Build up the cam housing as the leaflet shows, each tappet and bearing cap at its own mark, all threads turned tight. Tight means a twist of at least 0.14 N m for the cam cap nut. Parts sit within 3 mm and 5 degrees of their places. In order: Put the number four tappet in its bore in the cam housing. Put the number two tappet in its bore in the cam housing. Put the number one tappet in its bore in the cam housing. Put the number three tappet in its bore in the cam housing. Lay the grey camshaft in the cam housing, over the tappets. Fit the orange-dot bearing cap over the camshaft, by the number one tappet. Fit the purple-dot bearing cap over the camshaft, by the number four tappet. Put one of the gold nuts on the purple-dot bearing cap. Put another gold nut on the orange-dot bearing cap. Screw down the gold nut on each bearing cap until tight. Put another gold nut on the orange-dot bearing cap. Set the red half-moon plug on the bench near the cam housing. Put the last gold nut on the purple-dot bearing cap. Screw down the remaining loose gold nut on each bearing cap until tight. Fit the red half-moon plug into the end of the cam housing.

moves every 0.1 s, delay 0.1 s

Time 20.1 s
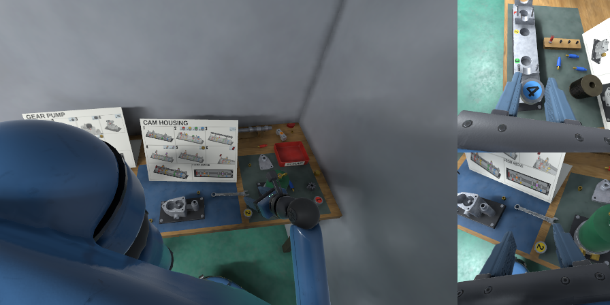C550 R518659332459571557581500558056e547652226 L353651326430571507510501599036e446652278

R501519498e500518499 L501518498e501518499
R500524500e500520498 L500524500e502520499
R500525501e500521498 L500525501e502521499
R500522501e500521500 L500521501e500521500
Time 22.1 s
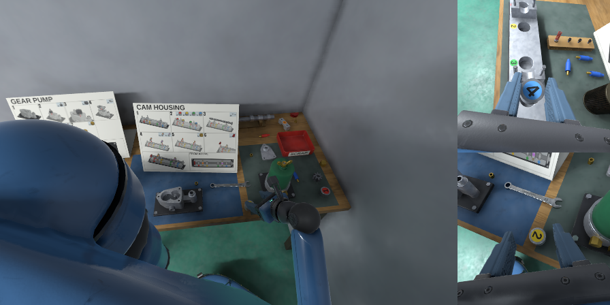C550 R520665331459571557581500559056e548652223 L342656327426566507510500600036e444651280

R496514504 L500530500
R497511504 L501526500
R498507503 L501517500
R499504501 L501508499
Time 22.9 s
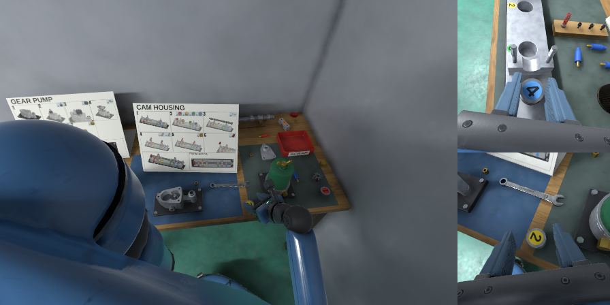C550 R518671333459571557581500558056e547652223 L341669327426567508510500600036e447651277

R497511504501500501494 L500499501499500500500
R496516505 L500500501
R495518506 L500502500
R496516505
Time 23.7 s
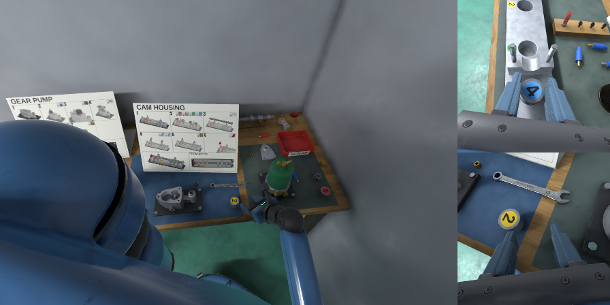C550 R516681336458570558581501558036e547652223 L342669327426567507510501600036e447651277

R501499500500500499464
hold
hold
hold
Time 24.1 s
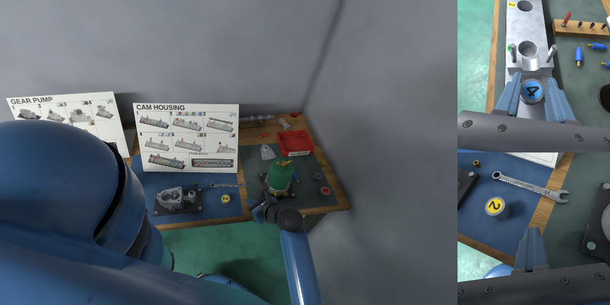C550 R516681336458570558581500558000e547652224 L341669327426567507510500600036e447651277

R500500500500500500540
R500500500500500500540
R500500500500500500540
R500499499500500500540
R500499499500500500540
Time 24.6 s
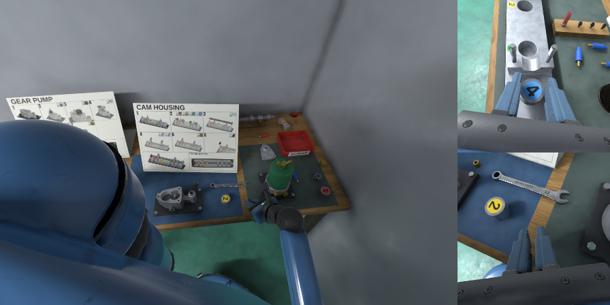C550 R516681336458570558581500558026e547652224 L341669327426567507510500600036e447651277

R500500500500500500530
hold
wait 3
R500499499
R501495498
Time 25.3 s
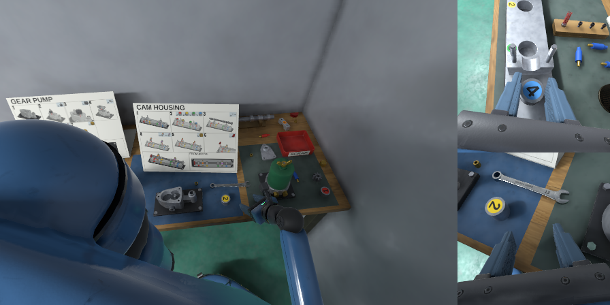C550 R516681336458570558581500558056e547652223 L341669327426567507510500600036e447651277

R502491497
R504485495
R505480493
R505478493
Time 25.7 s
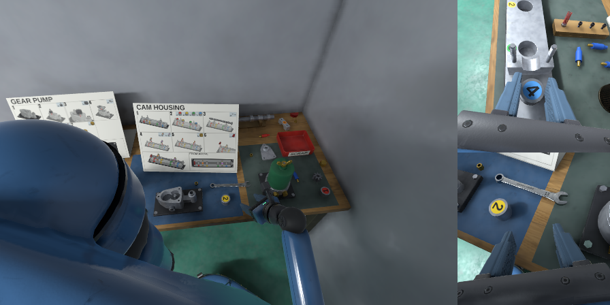C550 R517676334459570558581500558056e547652222 L341669327426567507510501600036e447651277

R505479493
R504484495
R502490497
R501495499
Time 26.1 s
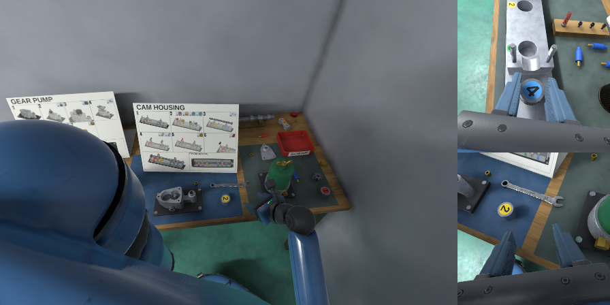C550 R519668332459570558581500558056e548652222 L341669327426567507510500600036e447651277

hold
hold
hold
R492497501500499501500
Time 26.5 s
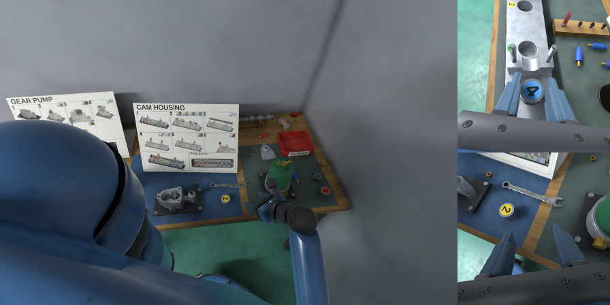C550 R519667332458570558581500558056e548652222 L341669327426567507510500600036e447651277

R482493503501498503500
R471490505501498504500
R464489507501498505500
R463491508500499504500
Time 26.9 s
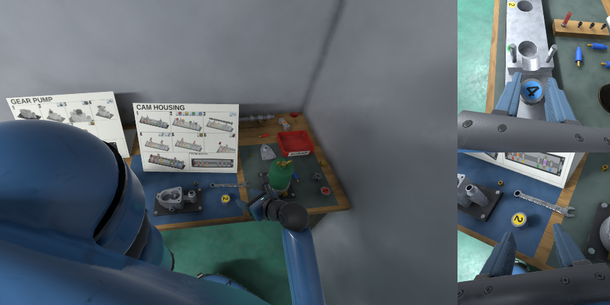C550 R507664334453567557579504561056e546651226 L341669327426567507510500600036e447651277

R468495507499500501500
R478501507499501498500
R487508506499502496500
R493512505500502495500
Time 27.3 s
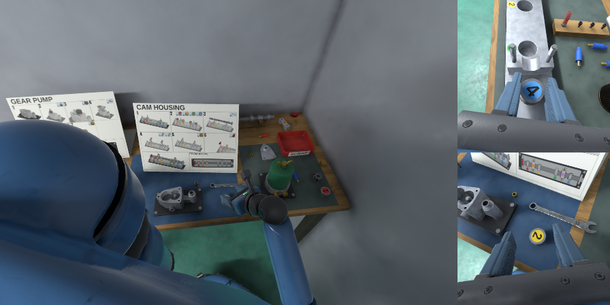C550 R497664337455569557580503559056e543650231 L342669327426567507510501600036e447651277

R495515505500501496500
R496514505
R497512504
R499507503
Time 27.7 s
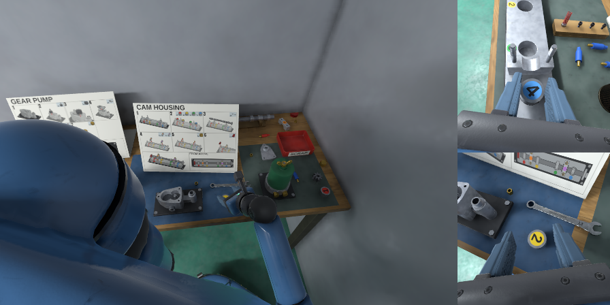C550 R495670340458571557581500559056e542650232 L342669327426567507510500600036e447651277

hold
hold
R500500499
R500501499500500500497
R499505501
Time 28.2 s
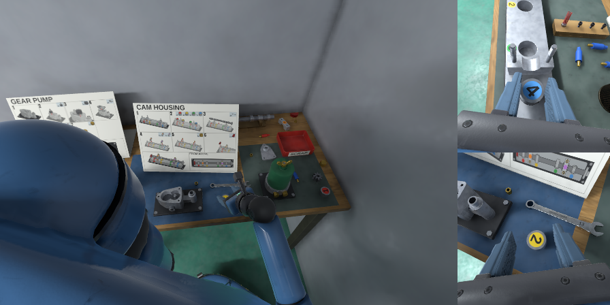C550 R495671340458571557581500559056e542650232 L341669327426567507510500600036e447651277

R498511503
R497516504500501500500
R496519504
R496516504500501500497
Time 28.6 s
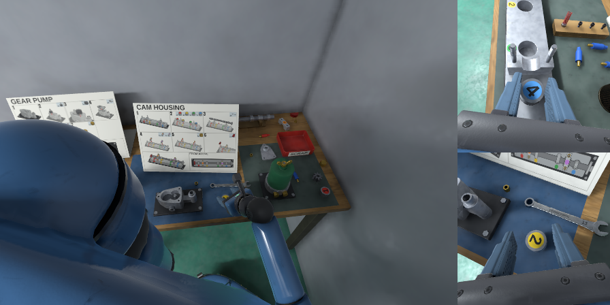C550 R494677341459571557581500558053e542650233 L341669327426567507510500600036e447651277

R497511503
R499506501
R500502500500500500460
R500500500500500500460
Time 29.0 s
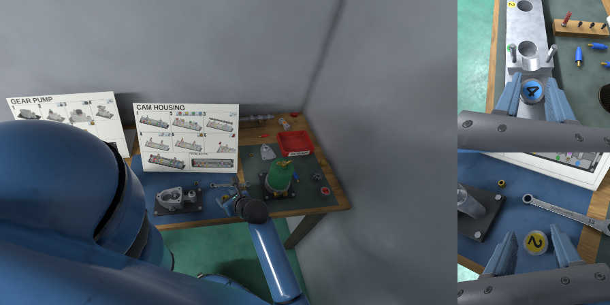C550 R493681342459571558582500558043e542650233 L342669327426567507510501600036e447651277

R500500500500499500464
hold
hold
L500504500
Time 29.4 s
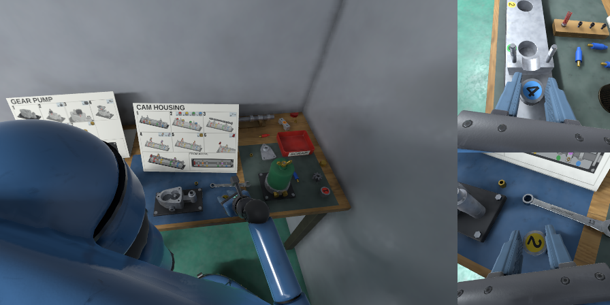C550 R493681342459571557581500558036e542650233 L341669327426567507510500600036e447651277

L500509500
L500510500
L500508500500499500510
L500505500500500500505
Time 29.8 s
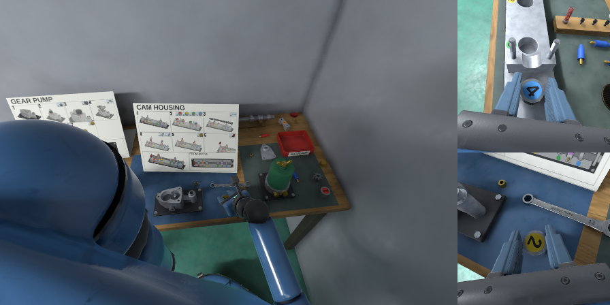C550 R492681342459571557581500558036e542650233 L341673327426567507510500600036e448651277

L500502500
hold
hold
hold
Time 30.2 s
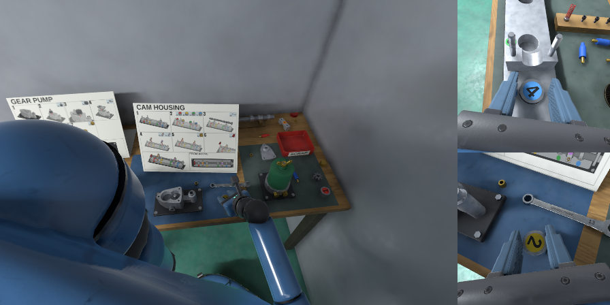C550 R493681342459571557581500558036e542650233 L341674327426567507510500599044e448652277

hold
hold
R500492500 L500490500
R500484500 L501479500
R501479500 L504473502
